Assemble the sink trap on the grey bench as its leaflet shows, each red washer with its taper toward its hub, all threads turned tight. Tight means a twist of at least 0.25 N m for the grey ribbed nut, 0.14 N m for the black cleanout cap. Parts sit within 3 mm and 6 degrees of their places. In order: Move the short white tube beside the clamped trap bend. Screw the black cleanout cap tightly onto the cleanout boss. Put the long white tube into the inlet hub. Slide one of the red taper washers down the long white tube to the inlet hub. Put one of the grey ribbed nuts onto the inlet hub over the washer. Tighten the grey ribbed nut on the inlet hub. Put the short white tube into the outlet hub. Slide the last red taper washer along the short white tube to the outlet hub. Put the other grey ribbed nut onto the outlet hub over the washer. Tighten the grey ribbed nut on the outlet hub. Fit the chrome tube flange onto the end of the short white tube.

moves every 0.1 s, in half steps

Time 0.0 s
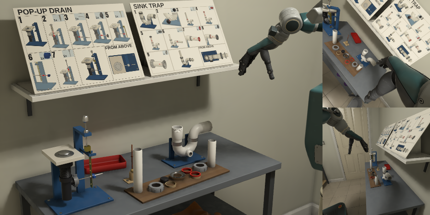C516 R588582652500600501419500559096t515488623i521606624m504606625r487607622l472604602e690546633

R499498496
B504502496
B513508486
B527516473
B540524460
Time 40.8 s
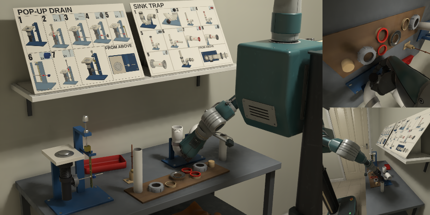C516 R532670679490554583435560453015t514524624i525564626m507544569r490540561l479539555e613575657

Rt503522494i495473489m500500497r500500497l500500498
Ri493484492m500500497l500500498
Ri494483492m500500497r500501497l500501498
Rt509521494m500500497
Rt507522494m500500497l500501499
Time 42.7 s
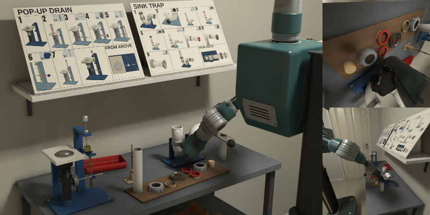C516 R534670678490555583435560453017t510521624i521561624m507545563r490542556l478542551e614575657

R501498494t504491500i498521501m500498507r500499503l501498505
R503498495i496517501m500498507r500498507l500499503
R503500495t503498500i496508500m499499507r500499506l501498505
R503498493t502501501i496500500m499500505l500500503
R503498493r500501503
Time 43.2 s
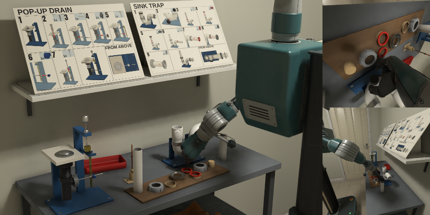C516 R534670677490555583435560453031t515515624i516579625m506543573r490540563l478540557e615576657

R503498493r500500502l500500502
R503500493r500500502
R503500493
R503500493l501500501
hold
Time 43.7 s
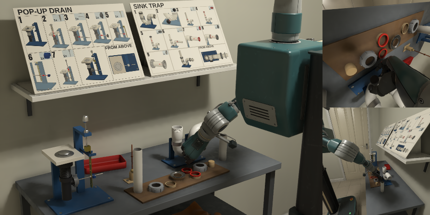C516 R535670676490555583435560453031t515515625i515578625m506543574r490541566l478539559e615576657

hold
R500498498
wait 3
R495498505t500503500i500498500
R490498512t500504500i500497500
R487496515t501512498i501489498m500500498r500500498l500500499
R488498513t500502500i500499500m500500501r500499500l500499500
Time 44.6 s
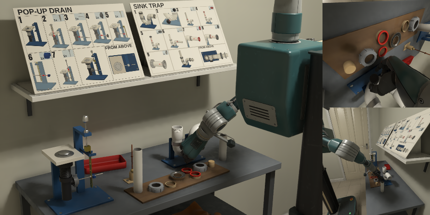C516 R533670679490555583435560453024t515520624i516574625m506543573r490541565l479540559e614575657

Rt500510498i500491499m500500499r500500499l500500499
R496498501t499496501i499504501m500500502r500500501l500500501
Rl500500501
R499498496t500497501i500499501
Ri500496500
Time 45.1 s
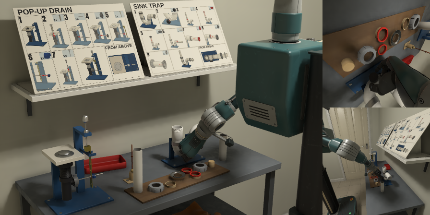C516 R532670680490555583435560453024t515520625i515573625m506543574r490540566l479539560e613575657

Ri500495500
Ri500494500
hold
Ri500495500
Rt500505499i500497499m500501500
Rt501513498i501489497m500501498r500500498l500500498
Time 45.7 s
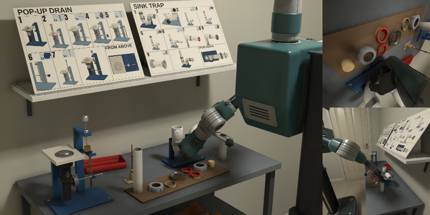C516 R532670680490555583435560453019t515521625i515566626m506543575r490540566l479539560e613575657

Rt502521495i503481494m500500497r500500497l501500497
Rt502526492i504475490m500500497
Rm500500497r500500497l501501497
Rt502525492i504474490m500500497r500500497
Rm500500497l500500498
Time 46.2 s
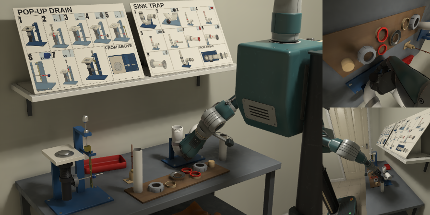C516 R532670680490555583435560453015t516525624i518565625m506544570r490540562l479540555e613575657

Rm500500497r500500497l500500498
hold
Rt502523493m500500497r500501497l500501498
hold
Rt504523493i496473489m500500497l500501498
Rr499501498
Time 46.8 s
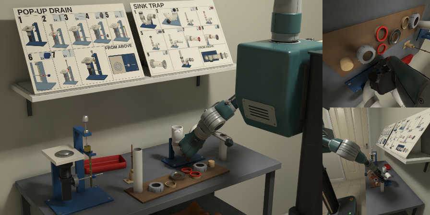C516 R532669680490554584435560454014t516526624i524565626m506544565r490541558l479541552e613575657

Rt505524493i494472488m500501498l500501499
Rt503524492i488482492r500501499
R494500501500498500500t505517495i493489495
R487492505t503507498i505494498
R487492505t498500500i511497500m500499501l500499500
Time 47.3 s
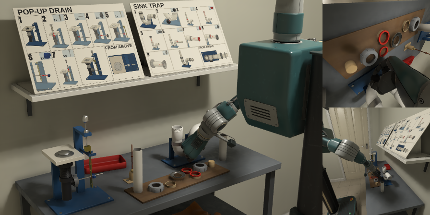C516 R534670679491555583436560453011t517527624i521559625m506545563r490542556l478542551e614575657

R492496502t496499500i508499500r500499500
R498498498t495499500i504501500
R501498496i503503500
R501498494t499496500i501511502m500500503r500499502l501500501
R501498494t501491500i495519502m500500506r500499506l501499505
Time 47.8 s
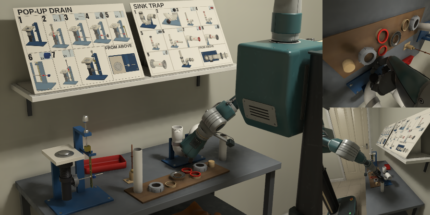C516 R533670679490555583435560453016t513522624i530561625m506544565r490541557l478541551e614575657

R503498493t502490500i490516501m500500506r500499505
R503498493t501495500i489510500m500500506l500499503
R503498493t501499500m500500504r500500502l500500502
R503500493t500501500i495501499m500500503r500500502
R503500495t500501500m500500502l500500502
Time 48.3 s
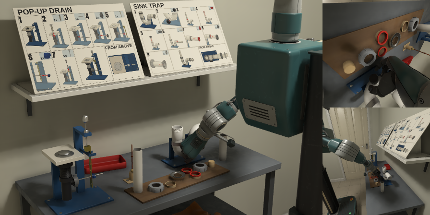C516 R534670678490555583435560453032t515514624i518578626m506543573r491540562l478540556e615576657

R503500493i498501500r500500502l500500502
R503498493i499501500
R503498493r500500502
R503498495l501499501
hold
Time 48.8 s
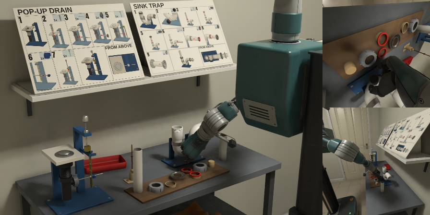C516 R534670677490555583435560453031t515515624i515578625m506543574r491540565l479539559e615576657

hold
hold
R489500508502502502500t500505500i499495500
R483500518
R485498515502502502500t500501500i500499500
Rt501505500i501496500m500500499r499501499l500501499
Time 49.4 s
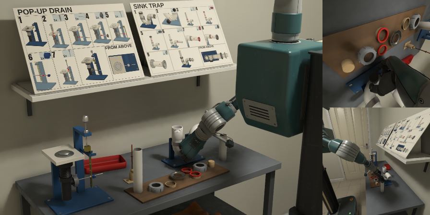C516 R532670680491554584434560454026t515519624i515575625m506543574r491540566l479539559e614576657

Rt500501500i500498500m500500501r499501500l500501500
Rt500502500i500497500m500500499
Ri499500500m500500501r500500501l500500501
Rt500504500i500495500
hold
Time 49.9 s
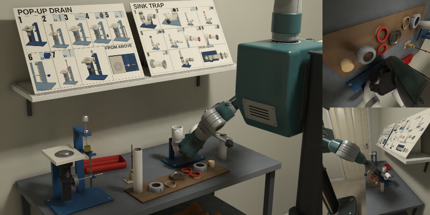C516 R532669680491553584434560454020t515522624i515571625m506543574r490540566l479539560e614576657

Rt500504500i500495500
Rt500499500i500495500
Ri500495500
Ri500495500
Rt500505499i500496499m500500499l500500499
Rt501509499i501493498m500500497r500500497l500500497
Ri501494498
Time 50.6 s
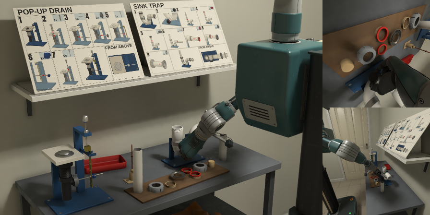C516 R532670680491553584434560454016t515523624i515566625m506543573r490540564l478540558e614576657

Rt500508499i501493498m500500497r500500497
Rm500500497r500500497l501501498
Ri501492498m500500497l501501498
Ri501493498m500500497r500500497l501501498
Rm500500497r500500497l500500498
hold
Rm500500497r500501498l500500498
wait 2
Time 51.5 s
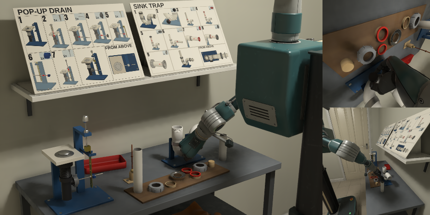C516 R532669680491553584434560455016t515524624i515566625m506544565r490541558l478541553e614576657

Rt501512497i502488497m500501499r500502499
Rt501516496i502484495l500501499
Rm500501499r500501499
Rm500501499r499501499l500501499
hold
Rm500500499r500501499
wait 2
R500498498495500507500
R502498498489500515500
R502496500486500521500
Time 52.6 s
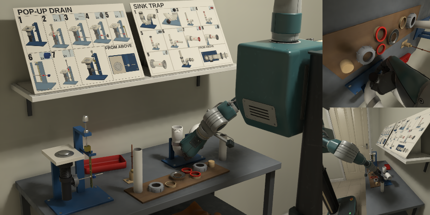C516 R532669680487557581431553452016t515524624i515565625m507545563r490543556l478542551e616577657

R502496500486500521500
R502496500486500521500
R502496500486500521500
R502498498486500521500
R502498498487500519500
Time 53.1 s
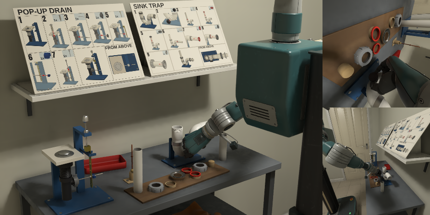C516 R533669680476563574422533447016t515524624i515565625m507545563r490543556l478542551e625580655

R502498498492500512500
R500498498
hold
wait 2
R500498498496500509500
R500498498489500516500
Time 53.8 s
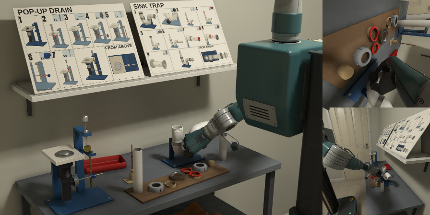C516 R533669680473564572421528446016t515524624i515565625m507545563r490543556l478542551e629581654

R502498498486500521500t502517496i502486496
R502498500486500521500
R502498498486500521500
R502498498487500519500
R502498498490500512500
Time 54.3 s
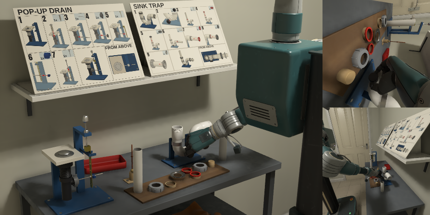C516 R533669680461566564418507444016t515524624i515565625m507545563r490543556l478542551e635587650

R500498498
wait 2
Rt502513497i502490497
Rt501504499i501496499
Rt500499500i500501500
Rt500499500
Rt500499500i500502500
Rt500499500i500503500
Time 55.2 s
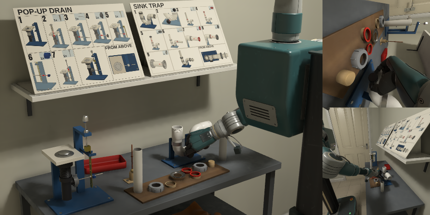C516 R533669680460567562418503443020t515521624i515566625m507545563r490543556l478542551e636588650

Rt500498500
hold
hold
Rt500501500i500502500m500499504r500499502l500499501
R501498496t500502500m500498507r500498506l501498505
Ri500502500m500498507r500499504l500499503
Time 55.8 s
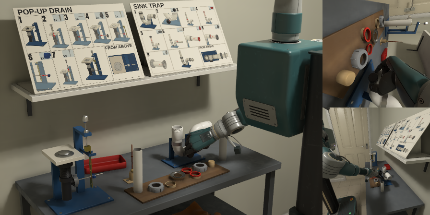C516 R533669680460567562418503443022t515520624i515570625m507543568r490542560l478540554e636588649

R502498498502500500500m500500506r500497504l500499502
R506500501504500497500i500501500r500498503l500500502
R511500504505500493500t500501500
R516496507506498491500m500500502r500500502
R514490507508498490500r500500502l500500502
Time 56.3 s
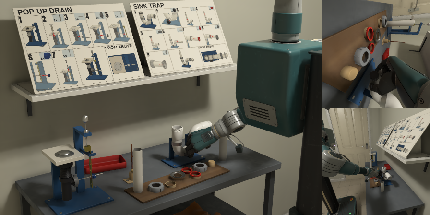C516 R535669681462567564418509443023t515521624i515575625m507543573r490540564l478540557e636585650

R511484506508500490500
R507478505506502491500i500495500r500501501
R505474503i500493500l501499501
R500476498i500492499l501499501
R478488482i501492499
